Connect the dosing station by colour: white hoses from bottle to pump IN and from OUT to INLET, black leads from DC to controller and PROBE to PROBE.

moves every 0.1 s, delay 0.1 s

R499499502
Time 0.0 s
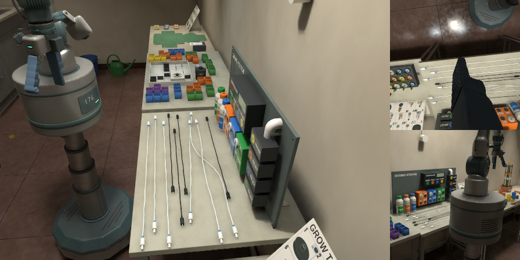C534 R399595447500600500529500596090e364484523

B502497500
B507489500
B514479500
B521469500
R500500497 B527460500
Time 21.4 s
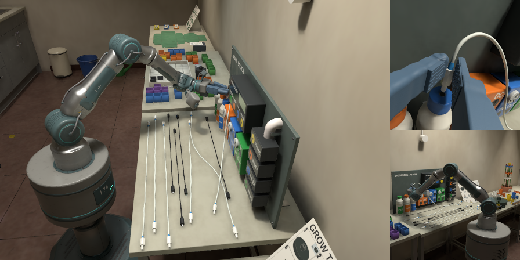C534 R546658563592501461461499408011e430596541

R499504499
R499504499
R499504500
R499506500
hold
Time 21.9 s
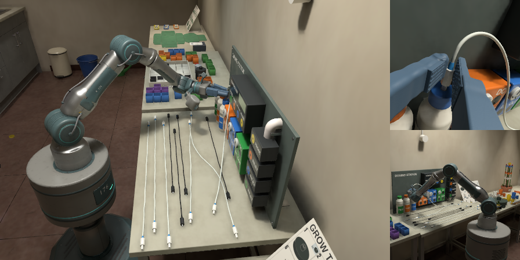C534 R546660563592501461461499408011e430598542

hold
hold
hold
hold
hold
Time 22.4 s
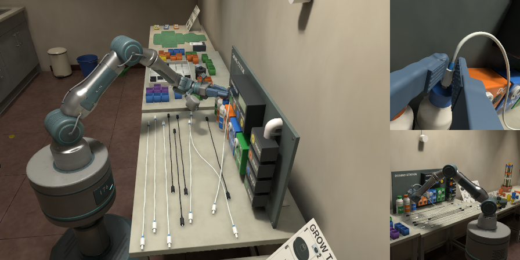C534 R546661563592501461461499408011e431598542

hold
R499505499
R499508499
R499511499
R500514500
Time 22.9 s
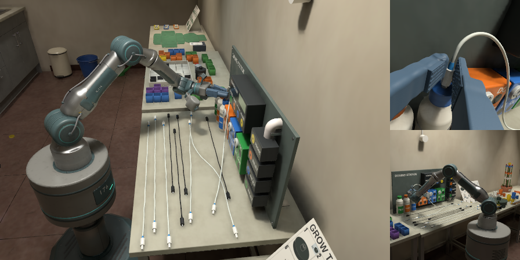C534 R546661563592500461461500408011e431599542

R500517500
R500519500
R500518500
hold
R500511499
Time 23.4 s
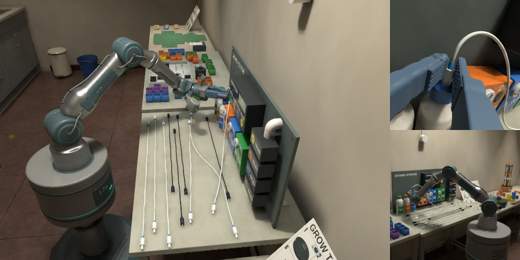C534 R545663563592498460460500408011e432600543

R500507499
R500502499
R500499499
R499498499
hold
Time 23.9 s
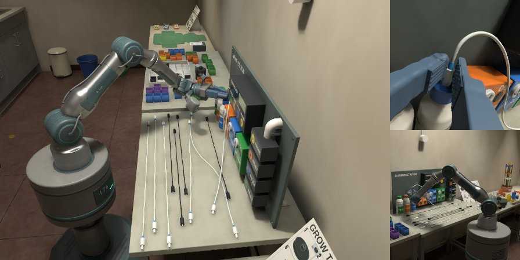C534 R546663563592500460460499408011e431599542

hold
R499498499500500500510
R499498499500500500507
hold
hold
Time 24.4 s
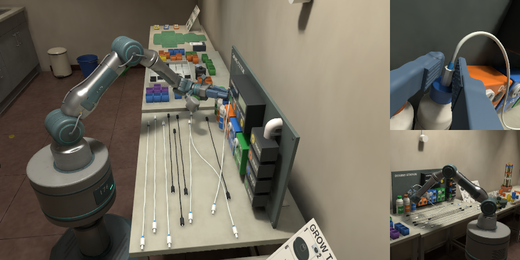C534 R546663563592501460460499408022e431599542

R498498500
R495497500
R489497501
R482496504
R479496502502502500516
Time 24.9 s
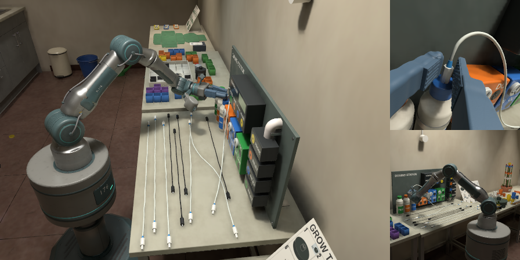C534 R543662563592501461461499408019e430598542

R479497496506504501500
R482498488510507502500
R484500481513510502500
R485500479514511501500
R485500479514511501500
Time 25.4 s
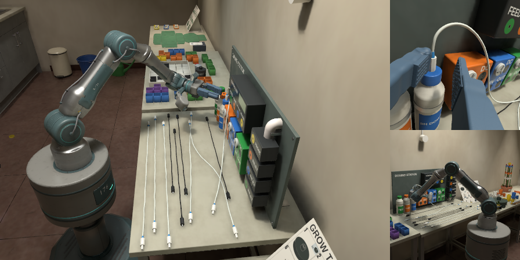C534 R533662559587510451450513414035e425593542

R485500479515512500500
R485500478515512500500
R486501478514512500500
R486500478514512499500
R487501479514512499500
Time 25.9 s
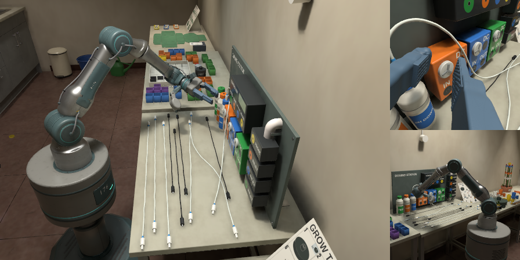C534 R525663547575524438434534434035e422588538

R487501479514512499500
R488501479514513498500
R488501479513513498500
R489501479513513497500
R489501479513513497500
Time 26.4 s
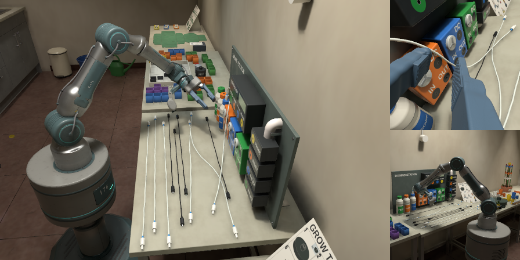C534 R518664535559540430423553465035e420583532

R490501479513513497500
R490502479513513497500
R490503479512513496500
R491502479512513496500
R492502479512513496500
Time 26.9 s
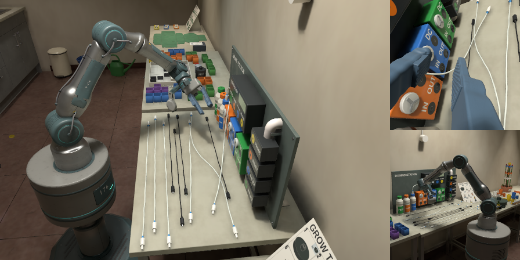C534 R514666525546551428422563495035e419580526

R493502479512514496500
R493502480511514495500
R493502480511514495500
R493503480511514495500
R494503480511514495500
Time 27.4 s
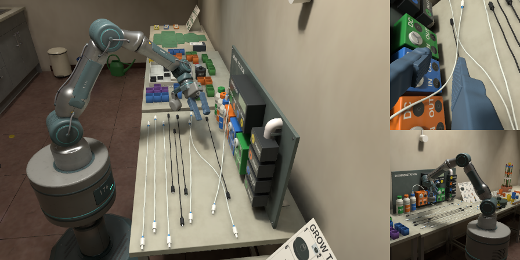C534 R510668514533563430432567529035e419577520

R495503480510514495500
R496503480510514495500
R497503480510514495500
R497503480510514494500
R497503481510515494500
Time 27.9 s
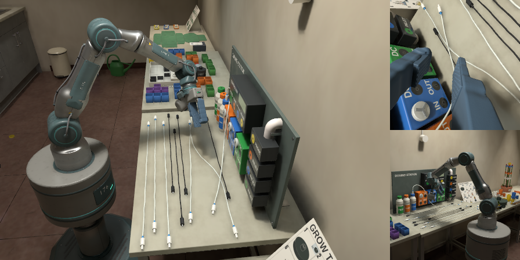C534 R508670504522574436451565558035e419574513

R498504481509515494500
R498504481509515494500
R499504481509515494500
R499503481509515494500
R500503481509514494500
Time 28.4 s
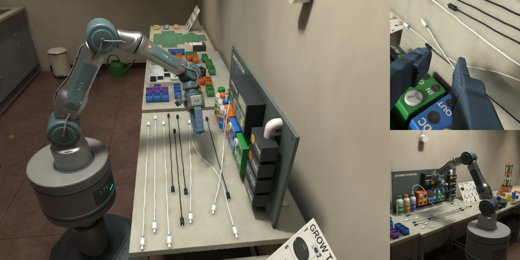C534 R507674492513583445482556581035e419573504

R500504481508515494500
R501504482508515494500
R502504482508515494500
R502504482508515494500
R502504482508515494500
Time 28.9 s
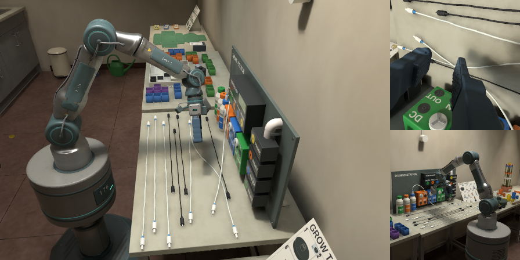C534 R508676483509589455510545589035e420572499

R502504482508516494500
R503504482507516494500
R503505483507515494500
R504505483507515494500
R504504483507516494500
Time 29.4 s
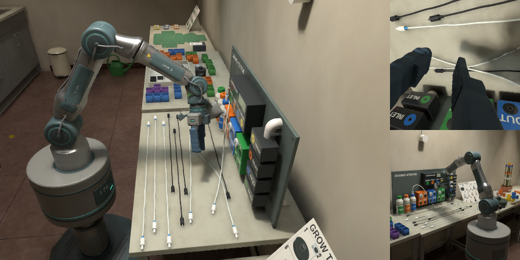C534 R510679474507593465541529587035e421573493

R505504483507516494500
R504504483507516494500
R505504483507515494500
R505504483507515494500
R505504483507516494500
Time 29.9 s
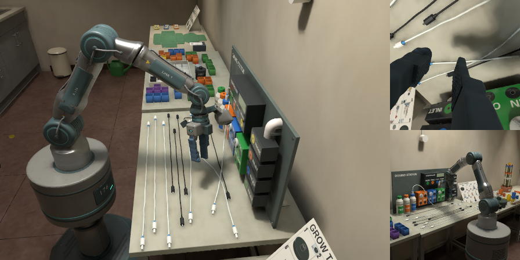C534 R513683464510597476570510571035e423574486

R505504483506516494500
R506505484506516494500
R505505484507516494500
R505504483507516494500
R505503483506516494500
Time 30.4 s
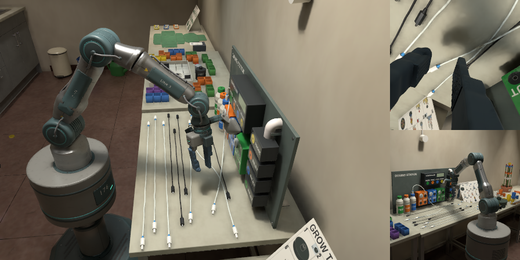C534 R516686455515598485589494546035e425576480

R505504484506516494500
R505505484506516494500
R505505484506516495500
R506505484507516495500
R506505484507516494500
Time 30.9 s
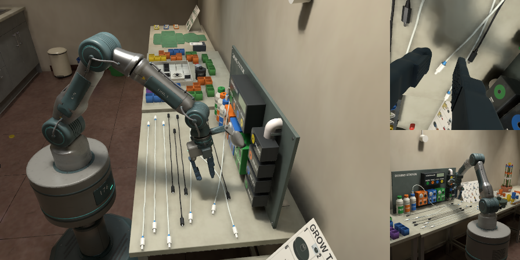C534 R519689446521597491597481518035e426577475

R506506484506516494500
R505507486506516495500
R505507488505515495500
R505511487504511496500
R506518486502506497500
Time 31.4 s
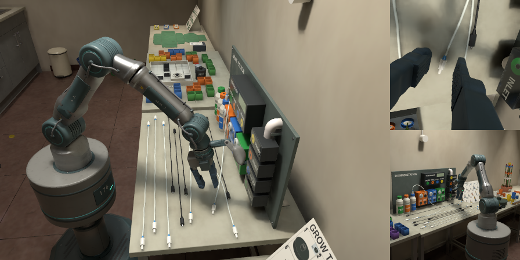C534 R522693438528596494595471487035e428579470

R507521487
R505520492
R502513496500500500500
R500505499
hold
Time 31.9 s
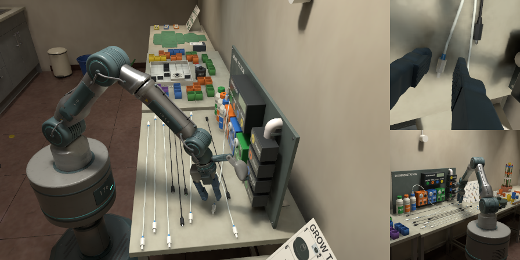C534 R525703433529595495594470483035e433585465

R499499501
hold
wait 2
R500499502
hold
hold
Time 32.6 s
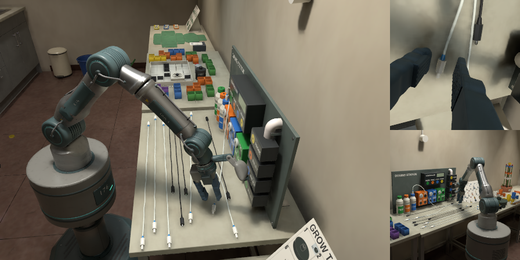C534 R525703434530595495594470483035e434585465

R499498500
hold
R499500500500500500483
R497508500
R496517500
R497519501500501500500
R500515501
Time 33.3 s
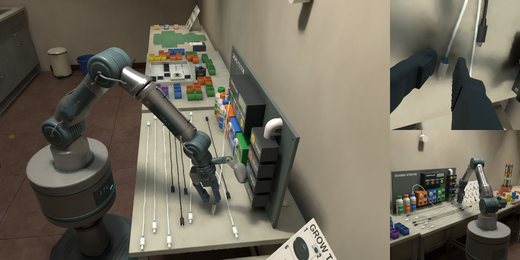C534 R524707433529595495594470483017e435587465

R502512500
R502510500
R501507500
R499503500
hold
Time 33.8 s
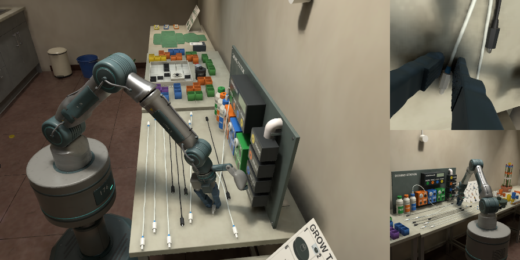C534 R525714433529595494594470482017e438590464

R500503500500500500483
hold
hold
hold
hold
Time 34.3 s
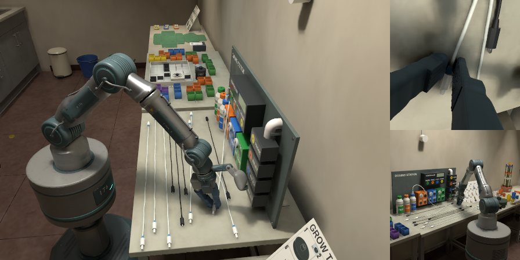C534 R525714433529595494594470482012e439590463

hold
R499500501
R499492501
R499483501
R499478500
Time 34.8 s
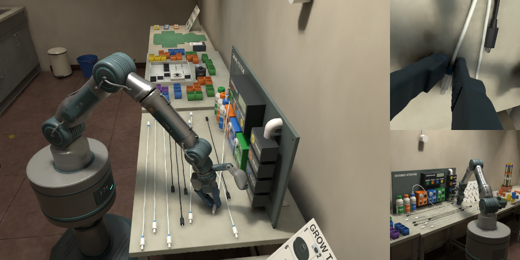C534 R525711433529595494594470482011e437589464

R499479500
R499487500
hold
hold
R499499501
R497498501500499500500
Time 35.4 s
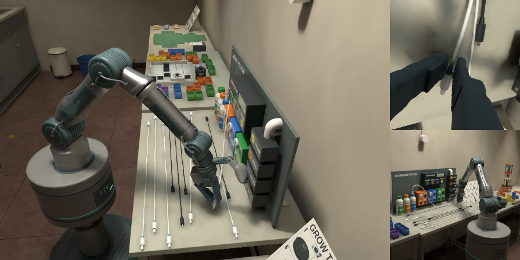C534 R525706433529595494594470482011e435587465

R491493502499493500500
R484487504498487501500
R481484511497484502500
R483485519497483503500
R487488524497482503500
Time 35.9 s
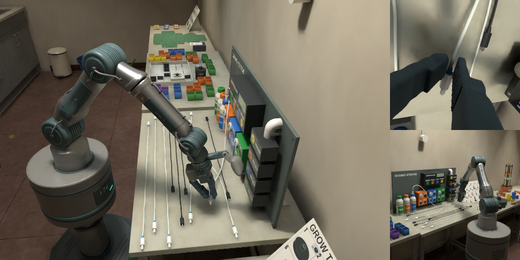C534 R520702436529596496596471499011e430582466

R490490527497481503500
R493492529498481502500
R496493530498482502500
R497494529498482502500
R498495530498481502500
